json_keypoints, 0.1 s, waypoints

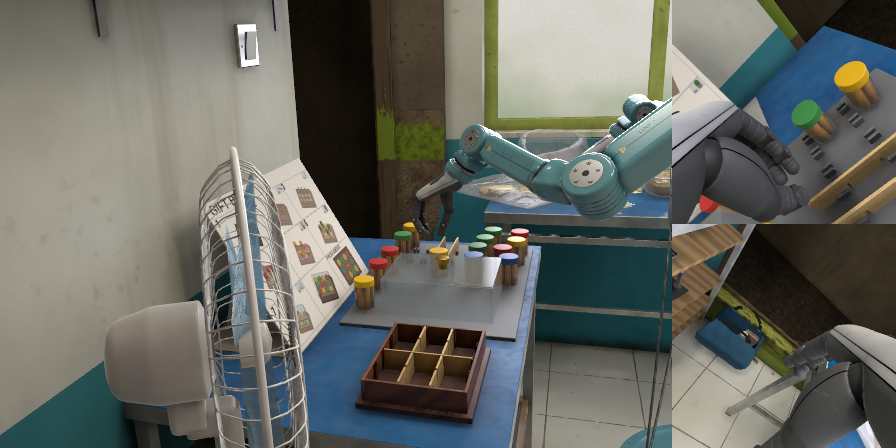R 316 -332 869, -6 0 -100, 100 0 -6, 96, tips 15 -12 123, 21 106 124, 4 106 125. L 620 177 874, 0 1 -100, -99 -10 0, 13, tips 15 -33 125, 21 -61 125, 4 -61 125. Base. Camera 222 1514 1300, 41 -87 -28, -91 -41 -6
{"right": {"points": [323.3, -332.6, 988.4, 258.6, -332.5, 871.9, 374.4, -332.4, 865.3], "thumb": [15.0, -12.0, 123.1], "index": [21.2, 105.6, 124.3], "middle": [4.0, 106.3, 125.3]}, "left": {"points": [620.5, 176.5, 994.1, 604.0, 175.7, 874.2, 636.6, 179.1, 874.1], "thumb": [15.5, -33.1, 124.7], "index": [20.7, -60.9, 125.1], "middle": [3.9, -60.7, 125.3]}, "base": [0.0, 0.0, 0.000]}

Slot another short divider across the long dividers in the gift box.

{"right": {"points": [322.5, -332.6, 988.5, 258.5, -332.5, 871.6, 374.3, -332.3, 865.7]}, "left": {"points": [621.8, 172.5, 973.3, 605.9, 171.1, 853.2, 638.8, 174.1, 853.3], "thumb": [15.5, -33.0, 124.7], "middle": [3.9, -60.2, 125.3]}, "base": [-0.1, 0.7, 0.000]}
